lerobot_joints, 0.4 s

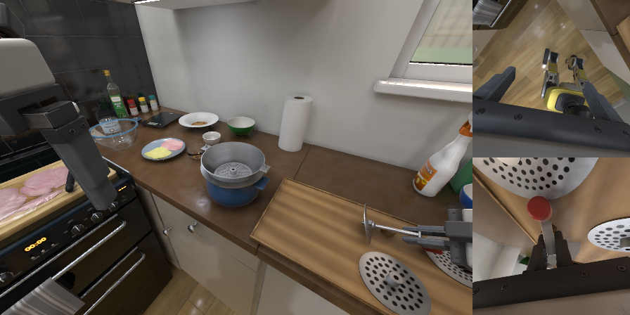R joints 122 122 -127 117 -86 53 -71, 345 -432 965, 59 32 -74, -77 51 -38, 13. L joints 143 53 -95 126 -42 101 -104, 249 177 1232, 0 0 -100, 0 -100 0, 110. Torso joints 462. Base. Camera 128 -4 1353, 82 -4 -57, -4 -100 0
{"right_j1.pos": 121.9, "right_j2.pos": 121.8, "right_j3.pos": -127.0, "right_j4.pos": 117.2, "right_j5.pos": -85.6, "right_j6.pos": 53.4, "right_j7.pos": -70.6, "right_grip.pos": 12, "left_j1.pos": 143.1, "left_j2.pos": 52.6, "left_j3.pos": -95.1, "left_j4.pos": 125.5, "left_j5.pos": -41.9, "left_j6.pos": 100.8, "left_j7.pos": -103.6, "left_grip.pos": 100, "t1.pos": 462.2, "forward.pos": 0.0, "left.pos": 0.0, "turn_left.pos": 0.0}

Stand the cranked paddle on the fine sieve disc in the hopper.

{"right_j1.pos": 122.4, "right_j2.pos": 118.1, "right_j3.pos": -113.8, "right_j4.pos": 121.3, "right_j5.pos": -82.8, "right_j6.pos": 65.2, "right_j7.pos": -62.8, "right_grip.pos": 0, "left_j1.pos": 143.1, "left_j2.pos": 52.6, "left_j3.pos": -95.2, "left_j4.pos": 125.5, "left_j5.pos": -41.9, "left_j6.pos": 100.8, "left_j7.pos": -103.7, "left_grip.pos": 100, "t1.pos": 462.0, "forward.pos": 0.0, "left.pos": 0.0, "turn_left.pos": 0.0}
